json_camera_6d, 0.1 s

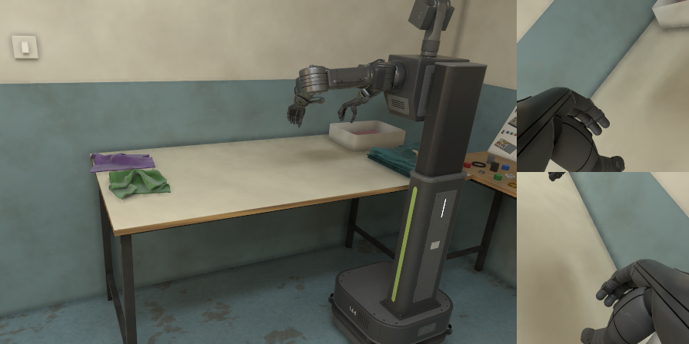R 421 -250 2049, -8 91 40, -87 -26 41, 36, tips 13 15 104, 17 63 106, 3 64 105, -10 64 103, -23 66 92. L 178 -219 1933, -8 91 40, 19 41 -89, 35, tips 12 -15 104, 17 -63 105, 3 -63 105, -11 -64 102, -23 -66 92. Base. Camera 658, 6 -93 -36
{"right": {"position": [0.421, -0.250, 2.049], "rotation": [-0.483, 0.318, -0.816, -0.872, -0.263, 0.413], "gripper": 0.036, "thumb": [0.013, 0.015, 0.104], "index": [0.017, 0.063, 0.106], "middle": [0.003, 0.064, 0.105], "ring": [-0.010, 0.064, 0.103], "little": [-0.023, 0.066, 0.092]}, "left": {"position": [0.178, -0.219, 1.933], "rotation": [0.979, -0.003, 0.204, 0.188, 0.407, -0.894], "gripper": 0.035, "thumb": [0.012, -0.015, 0.104], "index": [0.017, -0.063, 0.105], "middle": [0.003, -0.063, 0.105], "ring": [-0.011, -0.064, 0.102], "little": [-0.023, -0.066, 0.092]}, "base": [0.000, 0.000, 0.000]}

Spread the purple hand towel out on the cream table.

{"right": {"position": [0.422, -0.250, 2.049], "rotation": [-0.483, 0.318, -0.816, -0.872, -0.263, 0.413], "gripper": 0.035, "thumb": [0.013, 0.015, 0.104], "index": [0.018, 0.063, 0.106], "middle": [0.003, 0.063, 0.105], "ring": [-0.010, 0.064, 0.102], "little": [-0.023, 0.066, 0.092]}, "left": {"position": [0.179, -0.220, 1.934], "rotation": [0.979, -0.003, 0.204, 0.187, 0.407, -0.894], "gripper": 0.035, "thumb": [0.013, -0.015, 0.104], "index": [0.017, -0.063, 0.106], "middle": [0.003, -0.062, 0.105], "ring": [-0.011, -0.064, 0.102], "little": [-0.023, -0.066, 0.092]}, "base": [0.000, 0.005, 0.000]}
